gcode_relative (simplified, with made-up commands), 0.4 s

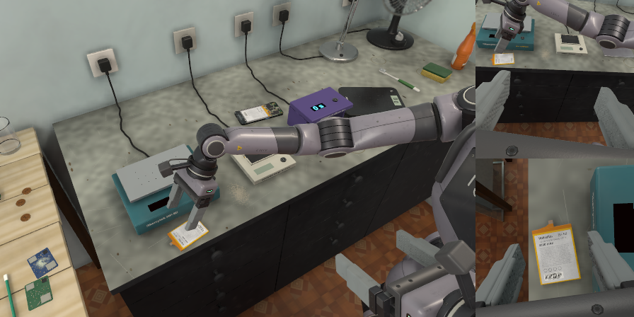R 687 -168 85, 38 30 -87, 63 -77 1, 70. L 361 79 337, 35 -82 -45, -93 -38 -3, 94. Camera 552 320 777, 0 -70 -72, -100 0 0

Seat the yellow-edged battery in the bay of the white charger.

T1 G91 G1 X5.1 Y12.2 Z-39.1 A-0.5 B0.7 C0.5 S70.3
